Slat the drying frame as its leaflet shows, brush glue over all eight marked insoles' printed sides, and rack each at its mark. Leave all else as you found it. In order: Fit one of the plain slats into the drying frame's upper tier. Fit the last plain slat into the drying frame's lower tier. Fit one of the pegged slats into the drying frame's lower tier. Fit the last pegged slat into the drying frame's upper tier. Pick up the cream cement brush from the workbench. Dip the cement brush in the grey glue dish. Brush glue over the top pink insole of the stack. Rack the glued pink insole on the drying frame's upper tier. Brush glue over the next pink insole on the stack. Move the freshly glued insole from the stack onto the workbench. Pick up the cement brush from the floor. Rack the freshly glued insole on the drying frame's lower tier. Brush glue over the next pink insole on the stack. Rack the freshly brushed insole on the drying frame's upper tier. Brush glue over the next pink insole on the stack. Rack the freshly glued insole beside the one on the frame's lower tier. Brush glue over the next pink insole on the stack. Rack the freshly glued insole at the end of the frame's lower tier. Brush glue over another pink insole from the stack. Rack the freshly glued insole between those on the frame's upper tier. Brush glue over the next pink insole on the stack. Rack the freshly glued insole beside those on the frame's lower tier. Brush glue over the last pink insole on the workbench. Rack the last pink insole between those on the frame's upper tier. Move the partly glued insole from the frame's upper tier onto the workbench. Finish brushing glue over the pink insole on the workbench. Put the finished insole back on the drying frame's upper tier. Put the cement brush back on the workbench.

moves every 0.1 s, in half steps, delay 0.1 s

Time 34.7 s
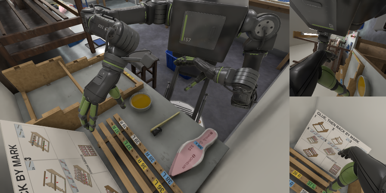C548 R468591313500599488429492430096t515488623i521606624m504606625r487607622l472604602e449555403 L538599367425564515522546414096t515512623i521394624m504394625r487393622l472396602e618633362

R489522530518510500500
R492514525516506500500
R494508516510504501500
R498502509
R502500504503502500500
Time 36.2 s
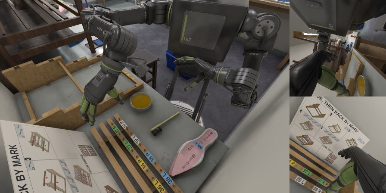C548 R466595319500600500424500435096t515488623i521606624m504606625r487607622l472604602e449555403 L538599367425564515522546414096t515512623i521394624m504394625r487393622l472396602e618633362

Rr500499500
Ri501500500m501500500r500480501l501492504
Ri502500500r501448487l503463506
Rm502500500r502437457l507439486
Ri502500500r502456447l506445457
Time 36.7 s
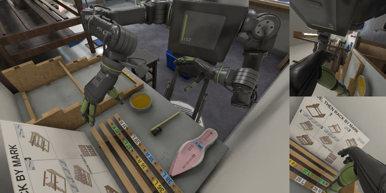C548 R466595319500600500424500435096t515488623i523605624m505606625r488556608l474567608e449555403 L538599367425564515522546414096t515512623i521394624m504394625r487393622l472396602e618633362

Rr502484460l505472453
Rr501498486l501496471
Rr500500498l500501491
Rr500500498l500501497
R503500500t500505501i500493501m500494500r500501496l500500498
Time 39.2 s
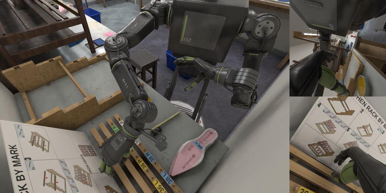C548 R472631288486598489423482439028t515525624i524568626m506568625r490540566l478539560e471574380 L538599367425564515522546414096t515512623i521394624m504394625r487393622l472396602e618633362

hold
hold
hold
hold
hold
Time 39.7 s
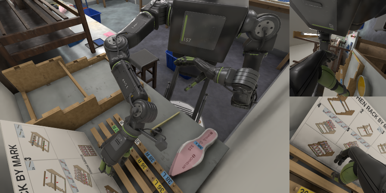C548 R472631288486598489423482439028t515525624i524568626m506568625r490540566l478539560e471574380 L538599367425564515522546414096t515512623i521394624m504394625r487393622l472396602e618633362

hold
hold
hold
hold
hold
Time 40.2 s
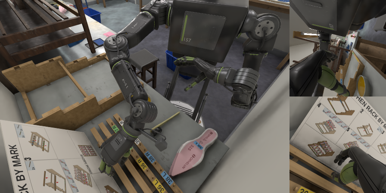C548 R472631288486598489423482439028t515525624i524568626m506568625r490540566l478539560e471574380 L538599367425564515522546414096t515512623i521394624m504394625r487393622l472396602e618633362

hold
hold
hold
hold
hold
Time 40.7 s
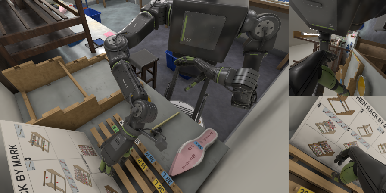C548 R472631288486598489423482439028t515525624i524568626m506568625r490540566l478539560e471574380 L538599367425564515522546414096t515512623i521394624m504394625r487393622l472396602e618633362

hold
hold
hold
hold
hold
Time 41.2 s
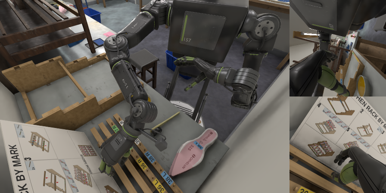C548 R472631288486598489423482439028t515525624i524568626m506568625r490540566l478539560e471574380 L538599367425564515522546414096t515512623i521394624m504394625r487393622l472396602e618633362

hold
hold
hold
hold
hold
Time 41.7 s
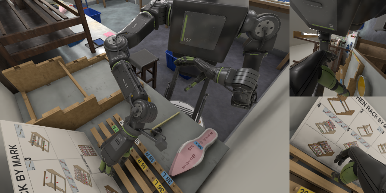C548 R472631288486598489423482439028t515525624i524568626m506568625r490540566l478539560e471574380 L538599367425564515522546414096t515512623i521394624m504394625r487393622l472396602e618633362

hold
hold
hold
hold
hold
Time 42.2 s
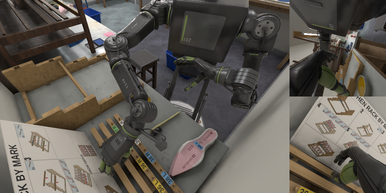C548 R472631288486598489423482439028t515525624i524568626m506568625r490540566l478539560e471574380 L538599367425564515522546414096t515512623i521394624m504394625r487393622l472396602e618633362

hold
hold
hold
hold
hold
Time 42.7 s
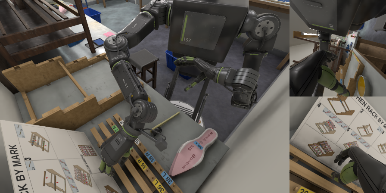C548 R472631288486598489423482439028t515525624i524568626m506568625r490540566l478539560e471574380 L538599367425564515522546414096t515512623i521394624m504394625r487393622l472396602e618633362

hold
hold
hold
hold
hold
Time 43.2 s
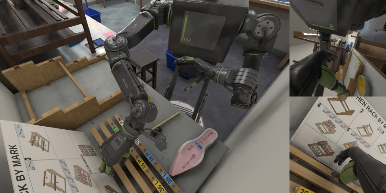C548 R472631288486598489423482439028t515525624i524568626m506568625r490540566l478539560e471574380 L538599367425564515522546414096t515512623i521394624m504394625r487393622l472396602e618633362

hold
hold
hold
hold
hold
